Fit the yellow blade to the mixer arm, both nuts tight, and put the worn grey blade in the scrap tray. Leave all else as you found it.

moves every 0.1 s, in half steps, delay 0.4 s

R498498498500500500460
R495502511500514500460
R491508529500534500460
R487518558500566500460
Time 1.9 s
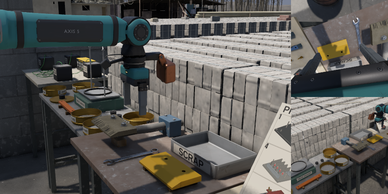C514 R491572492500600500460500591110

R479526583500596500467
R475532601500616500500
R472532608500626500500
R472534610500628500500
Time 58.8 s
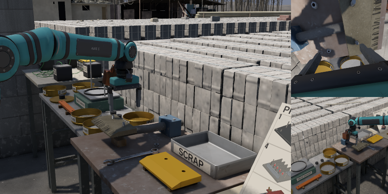C514 R476595565500600500412500453110

hold
hold
hold
hold
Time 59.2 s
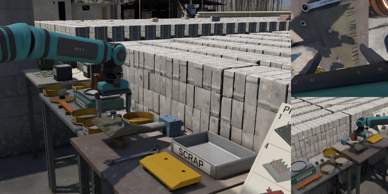C514 R469598553500600500412500453110

R500514498
R500530498
R500546498
R500550498
R500540498
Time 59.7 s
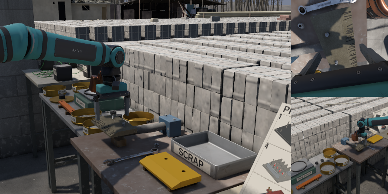C514 R469598552500600500412500453110

R500528498
hold
hold
hold
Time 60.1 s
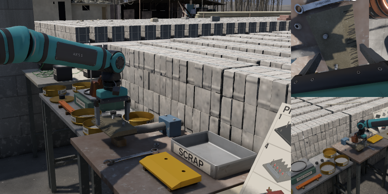C514 R469605552500600500412500453110

R498498496500500500460
R498498496500500500460
R498498496500500500490
R498496498500500500490
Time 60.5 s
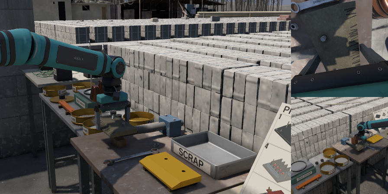C514 R469608552500600500412500453110

R500496498500500500490
hold
hold
R500480498
R498462498
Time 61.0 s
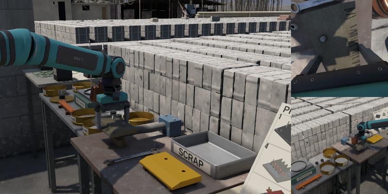C514 R469608552500600500412499453104

R498442498
R504430496
R527428487
R558434475
R596454461
R627474451
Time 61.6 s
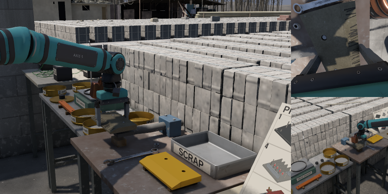C514 R469600552500600500412499453104

R648492443
R656498440
R660500437
R658500438
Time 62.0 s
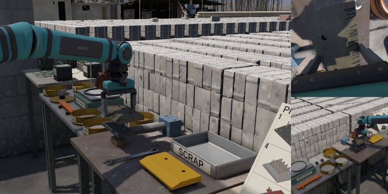C514 R481594548499600500412499453104

R660500437
R660502437
R660500437
R660500437
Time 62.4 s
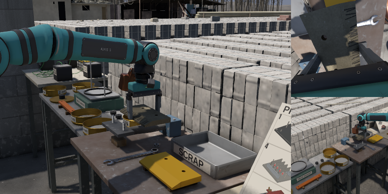C514 R508594538499600500412499453104

R660502437
R656508440
R639528446
R614550455500500498500
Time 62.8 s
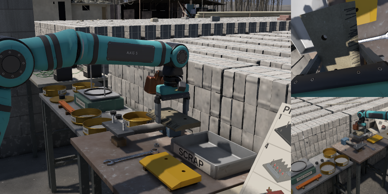C514 R533595528499600500412499453104

R577564469
R544566483
R517546492
hold
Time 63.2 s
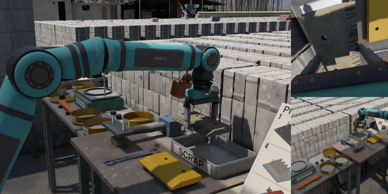C514 R553598521499600500412499453104

hold
R498498500
hold
hold
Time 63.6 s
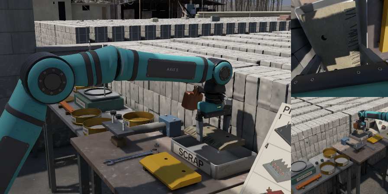C514 R559607519500600500412500453104

hold
hold
R498494500
hold
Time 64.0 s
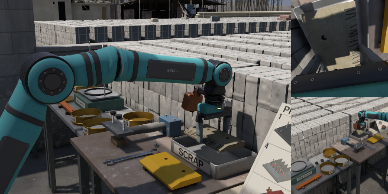C514 R559608519500600500412500453104

hold
R498512500
R498532500
R498556500
R498572498
R498574498
R498568498
R498548498
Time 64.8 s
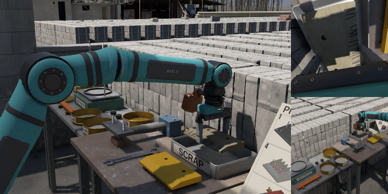C514 R559612519500600500412500453104

R498528498502500500510
R498512498
hold
hold
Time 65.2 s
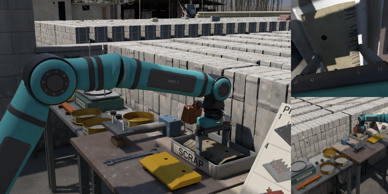C514 R559623519500600500412500453104

hold
hold
hold
R498478498
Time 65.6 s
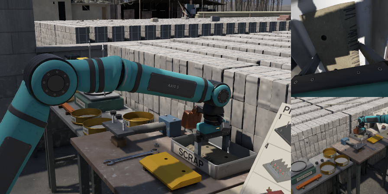C514 R559626519500600500412500453110

R498452498
R493416495
R482394486
R452406463
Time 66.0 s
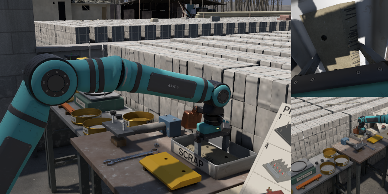C514 R559625519500600500412500453110

R420434439
R394466420
R383482409
R379492407
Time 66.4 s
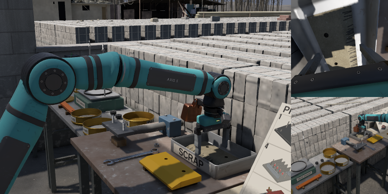C514 R557614518500600500412500453110

R378496405
R379500407
R383506411
R407520428
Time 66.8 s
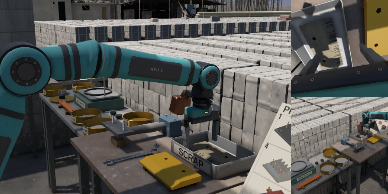C514 R542608506500600501412500453110

R436532451
R465530474
hold
hold
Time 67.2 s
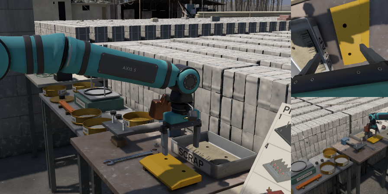C514 R524608492500600501412500453110

hold
hold
R500512498
R500528500
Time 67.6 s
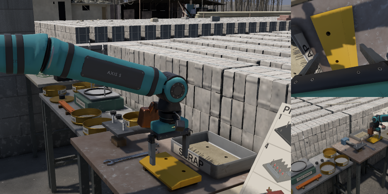C514 R518613488500600500412500453110

R498542500
R498546500
R498538500
R498526498
hold
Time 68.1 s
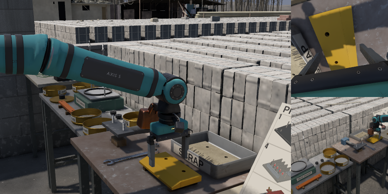C514 R518615487500600500412500453110

R498504498
hold
R498500500500500500460
R498498500500500500460
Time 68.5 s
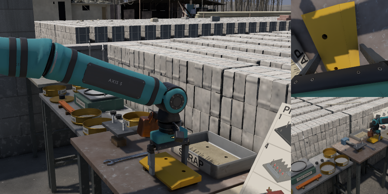C514 R518622488500600500412500453110

R498498500500500500490
R500498500500500500490
R500498500500500500490
hold
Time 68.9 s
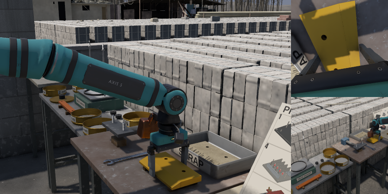C514 R518622487500600500412500453104

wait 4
R498478498
R498452500
R494412503
R491380509
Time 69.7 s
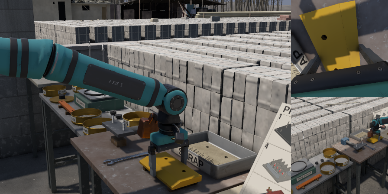C514 R518622488500600500412500453104

R473366531
R454372558
R430404591
R411440617
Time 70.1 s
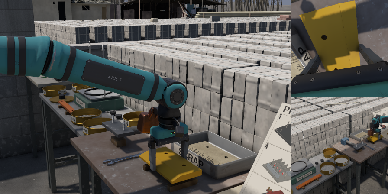C514 R517612488500600500412500453104

R398470632500500500500
R395488639
R393494641
R391496641
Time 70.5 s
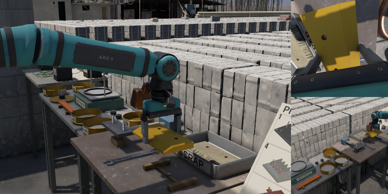C514 R509596499500600500412500453104

R391498641
R391498639
R395498637
R400498630
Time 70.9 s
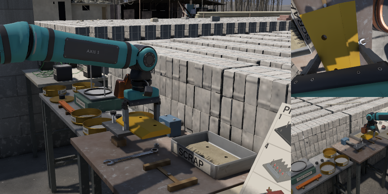C514 R493595521500600500412500453104

R419508604
R442518571
R468518538
hold
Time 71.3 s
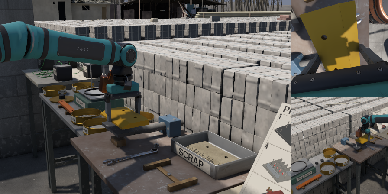C514 R475595545500600500412500453104

hold
hold
hold
hold
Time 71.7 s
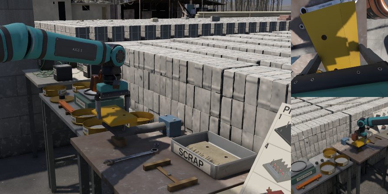C514 R469598552500600500412500453104

hold
R500496496
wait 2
R500500496
R500504496
R500510496
R500512496
R498508496
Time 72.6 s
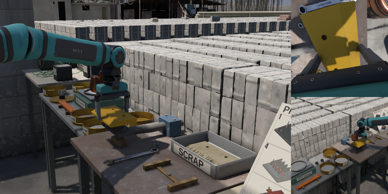C514 R469598552500600500412500453104

hold
hold
R500496498
hold
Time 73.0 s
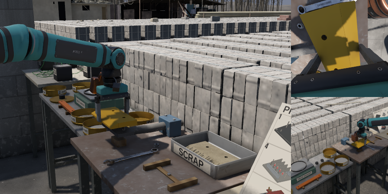C514 R469600552500600500412500453104

hold
R500506498
R498518498
R498530498
R498534498
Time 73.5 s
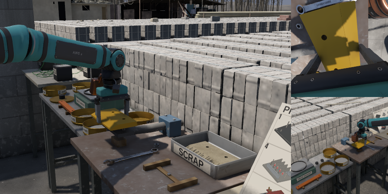C514 R469601552500600500412500453104

R500528496
R500518498500500500510
R500508498
hold
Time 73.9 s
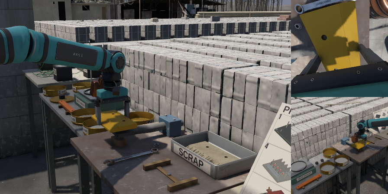C514 R469604552500600500412500453104

hold
hold
hold
R500476496
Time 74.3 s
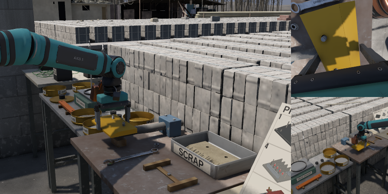C514 R469608552500600500412500453110

R500454498
R505430507
R513424525500500498460
R529442559500500500460
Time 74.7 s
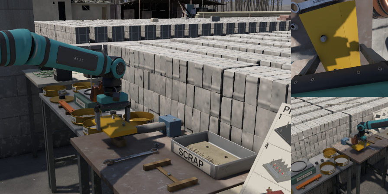C514 R469607552500600500412500453110

R545466592500500500460
R558486616500498500460
R565496625500498500474
R565498627
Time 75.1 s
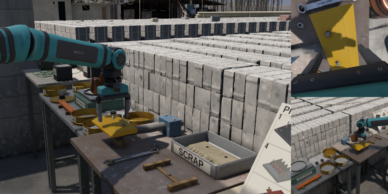C514 R471597555500600500412500453079

R564506623
R557532612
R549562595502498500500
R531596563
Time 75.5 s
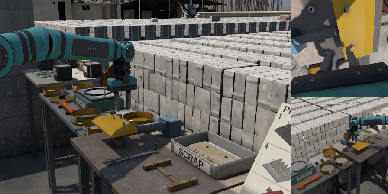C514 R480596574500600499412499452035

R516614534
R505608511
R500586502
R500554498
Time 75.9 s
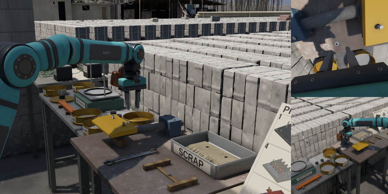C514 R489604590500600500412499452035

hold
hold
hold
hold
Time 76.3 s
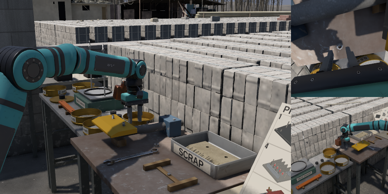C514 R490620592500600500412500452035

R500514498500504500500
R500530498500508500500
R500534498
R498526498
R498510498
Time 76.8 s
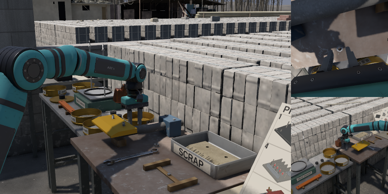C514 R490620592500600500412500452035

hold
hold
R500498498500500500465
hold
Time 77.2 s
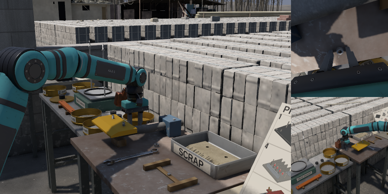C514 R490626592500600500411500455035

hold
hold
hold
hold
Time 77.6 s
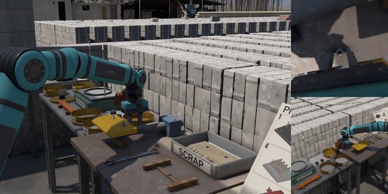C514 R490626592500600500411500455016

R500478498
R500456498500496500500
R500422498500478500500
R498394496500452500500
R495374493500424500500
R488368485500404500500
R472382463500392500500
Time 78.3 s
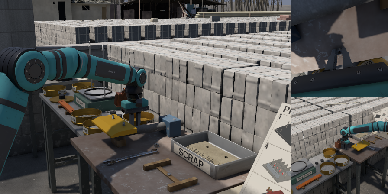C514 R490623592500600500411500454016

R451406439500388500500
R432438413500386500500
R420464400500388500500
R417486395500390500500
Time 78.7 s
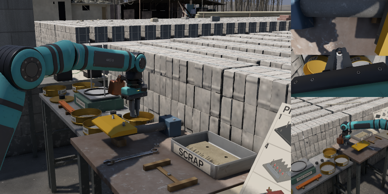C514 R489605591500600500436500423016

R420496398500396500500
R436510419498418500500
R455518443498446500500
R476520468498472500500
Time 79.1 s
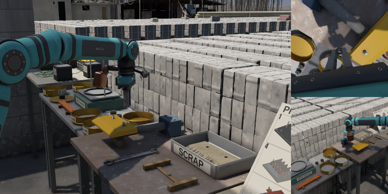C514 R479595579500600500492500400016

hold
hold
hold
hold
